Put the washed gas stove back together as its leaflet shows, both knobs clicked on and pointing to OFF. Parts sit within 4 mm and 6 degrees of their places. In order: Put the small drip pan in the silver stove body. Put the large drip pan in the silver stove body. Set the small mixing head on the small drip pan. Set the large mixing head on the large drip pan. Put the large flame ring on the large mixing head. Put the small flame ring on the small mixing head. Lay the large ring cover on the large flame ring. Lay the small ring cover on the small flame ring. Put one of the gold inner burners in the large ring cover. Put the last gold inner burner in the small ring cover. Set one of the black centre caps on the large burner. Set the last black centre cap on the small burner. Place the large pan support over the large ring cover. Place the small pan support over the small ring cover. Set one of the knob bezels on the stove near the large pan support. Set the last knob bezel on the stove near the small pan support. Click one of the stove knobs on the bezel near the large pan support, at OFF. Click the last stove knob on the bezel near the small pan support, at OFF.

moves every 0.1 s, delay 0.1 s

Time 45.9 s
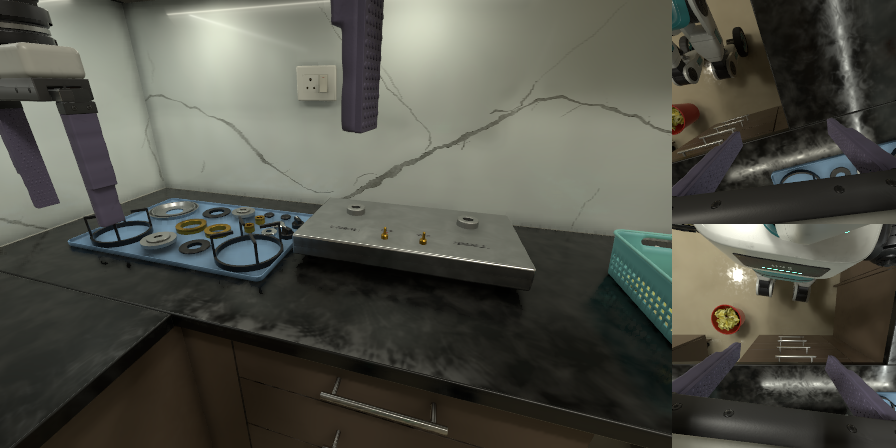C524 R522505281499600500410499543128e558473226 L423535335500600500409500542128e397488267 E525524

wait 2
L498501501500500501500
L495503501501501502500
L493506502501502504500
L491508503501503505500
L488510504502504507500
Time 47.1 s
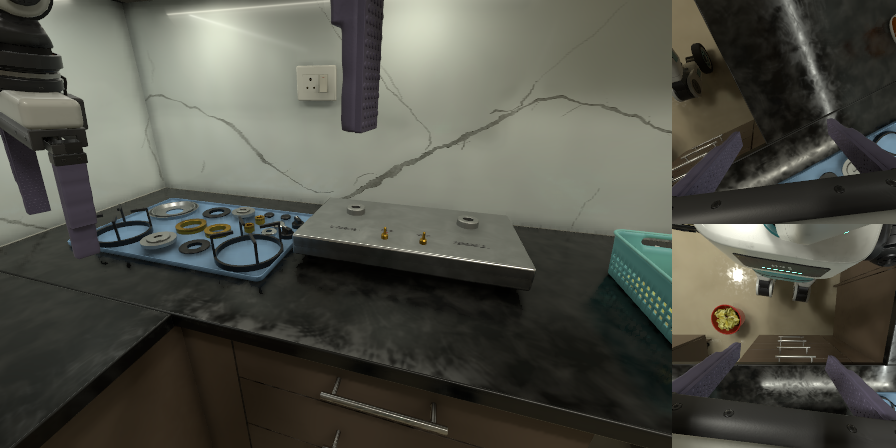C524 R522505281499600500410499543128e558473226 L410544339476597508420476555128e395490267 E525524

L477513510503512515500e494506500
L478511512503514516500e492507499
L479510514503516517500e494506499
L481509515503518518500e494506498
L484507517503520519500e493506498
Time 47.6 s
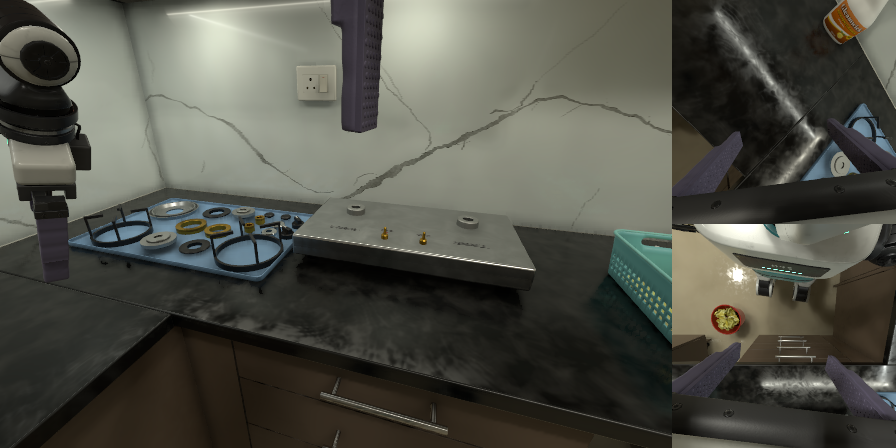C524 R522504281499600500410499543128e558473226 L398550346452584524451451572128e392493266 E525524

L489505518503522519500e493506498
L495504520503524520500e493507498
L502502522503526520500e493508498
L511499523504527520500e492509498
L521496525507529518500e493509498
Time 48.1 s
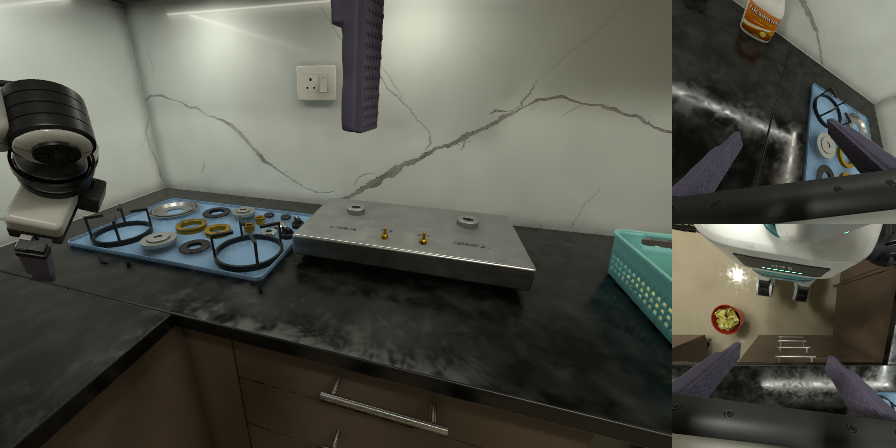C524 R522504281499600500410499543128e558473226 L397552358442561554509439578128e388497265 E525524

L531492527509530516500e491509496
L542487527512531513500
L552481527516531507500
L562472526519532501500e490513494
L567464521520533496500e491511491
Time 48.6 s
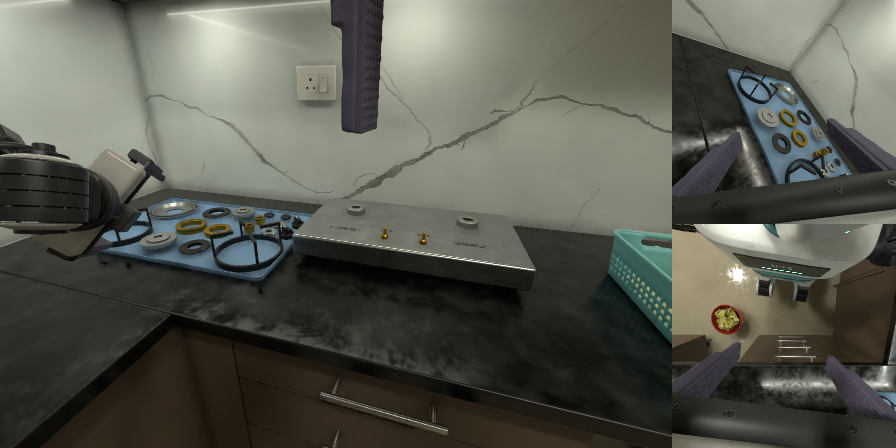C524 R522505281499600500410499543128e558473226 L423543373477531592558429539128e383503263 E525524

L567460513519532491500e490513491
L562459504516531489500e490514491
L557461495513530489500e490514490
L553465486510530491500e491514491
L549472478508530494500e491515492
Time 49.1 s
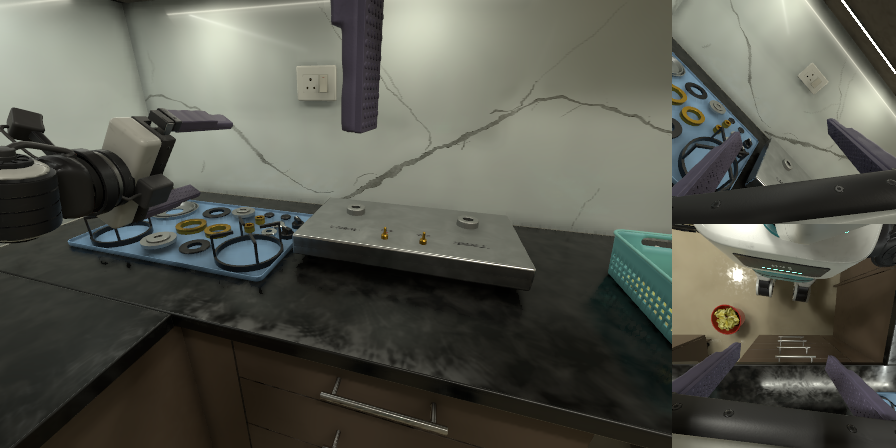C524 R522505281499600500410499543128e558473226 L456522373536503593551416483128e378510259 E525524

L545482470505529499500e492515492
L540494464502528504500e492516493
L534506460500526508500
L526519459498523512500e493516494
L516530462497520517500e494516495
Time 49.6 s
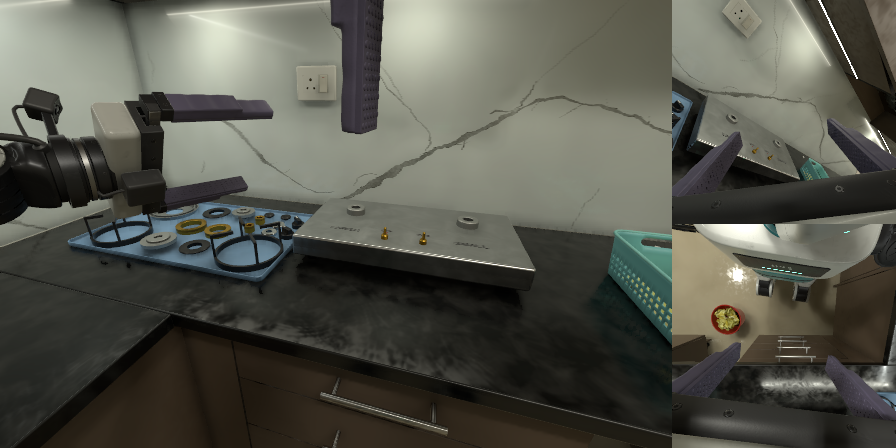C524 R522505281499600500410499543128e558473226 L477522353576506565543421457128e374518254 E525524

L504539469495515521500e495514496
L494543475494510522500e495514496
L485545483494505522500e496512497
L476544490495500523500e496512497
L467541497496496523500e497512498
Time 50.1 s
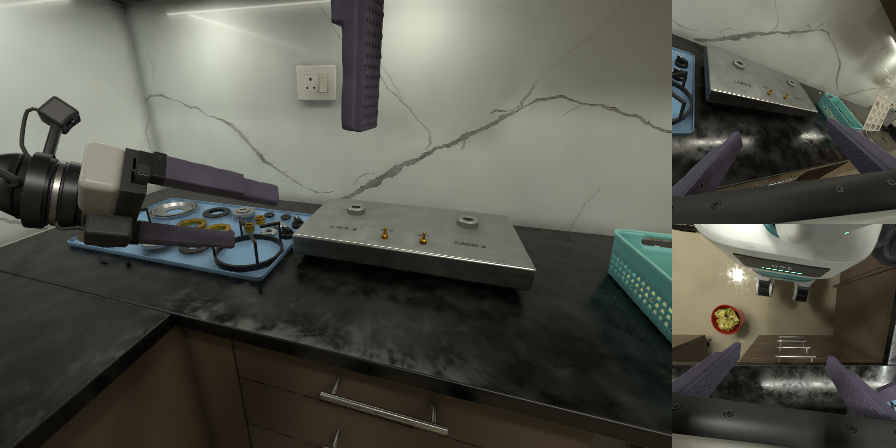C524 R522505281499600500410499543128e558473226 L472545341574544550566439456128e371525252 E525524

L459537503496492523500e497511498
L454532507496489522500e497511499
L450525509498486520500e499511500
L448518511499484519500e498510501
L446512512500483517500e498509500
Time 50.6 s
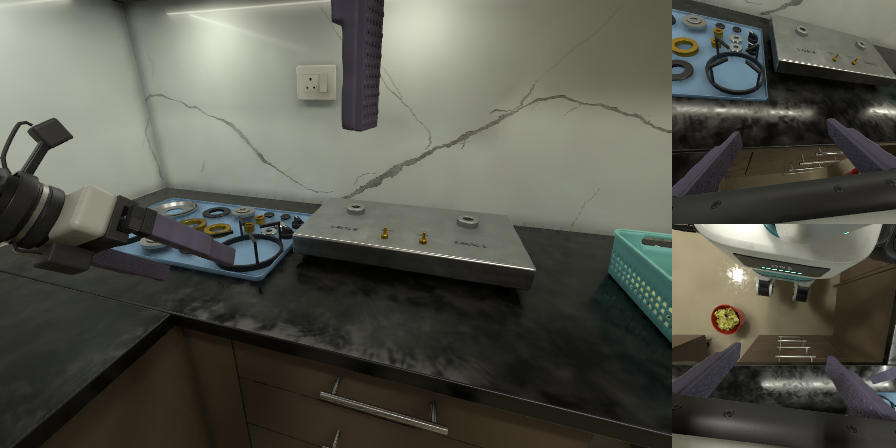C524 R522504281499600500410499543128e558474226 L447560344539570560592469476128e370531251 E525524

L446506512501481515500e499508502
L447501510502480513500e499508502
L450496508503481512500e499508503
L453493505504482510500e499508500
L457491503505482509500e499506500
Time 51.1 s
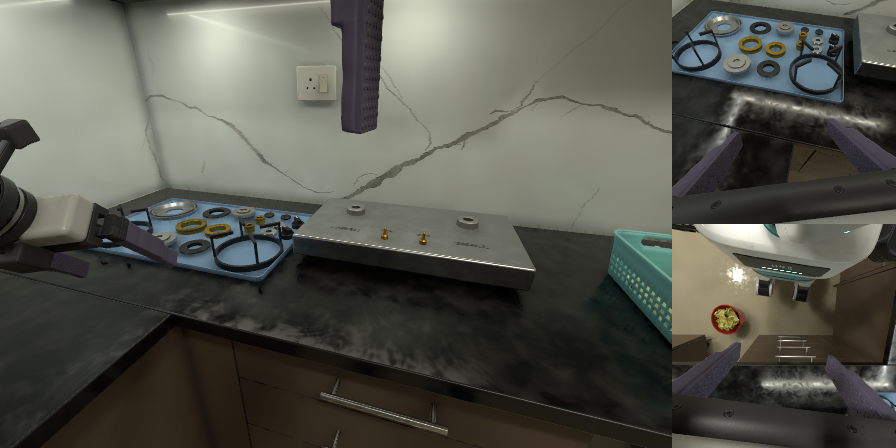C524 R522505281499600500410499543128e558473226 L418561349500572570599491510128e369536250 E525524

L461489502505483507500e500506503
L466489501504485506500e500504504
L470490499504486505500e500503503
L475490498505488504500e500502500
L479491497504490503500e500504501
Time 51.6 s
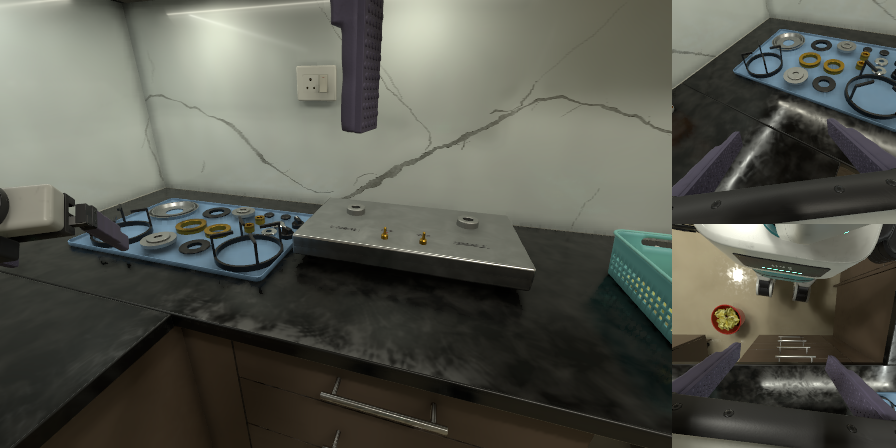C524 R522505281499600500410499543128e558473226 L400555349472564572593499537128e369539251 E525524

L483493498503492502500e500504502
L488495499502494502500
L492497499501496502500
L497498499501498501500
hold
